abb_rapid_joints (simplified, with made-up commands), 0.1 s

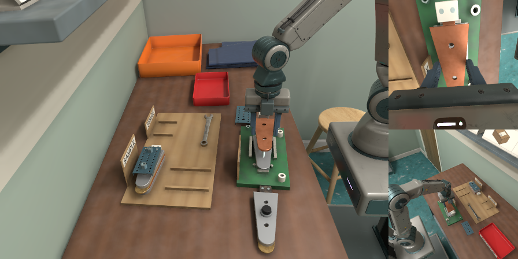R joints 25 8 43 122 -7 52 117, 423 99 98, 0 0 -100, -100 8 0, 49. Torso joints 383. Base. Camera 525 823 617, 11 -81 -58, -99 -8 -7
MoveAbsJ [25.1,7.9,43.4,122.1,-6.9,52.1,116.9], v10, fine, tool0;
g_MoveTo 49.0;
Set_torso [382.9];
Set_base [0.0,0.0,0.0];

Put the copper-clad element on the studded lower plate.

MoveAbsJ [24.6,8.4,43.2,122.8,-7.4,51.1,118.0], v40, fine, tool0;
g_MoveTo 45.1;
